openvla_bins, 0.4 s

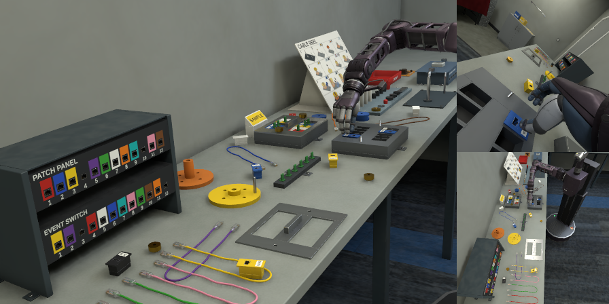R 359 -68 1568, -2 99 17, -55 13 -82, 36, tips 12 15 104, 20 64 105, 5 63 105, -8 34 55, -18 33 50. Base. Camera 529, -8 -95 -32

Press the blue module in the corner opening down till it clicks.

130 144 133 128 128 128 111 128 128 128 128 128 128 128 128 128 128 128 128 128 128 128 128 128 128
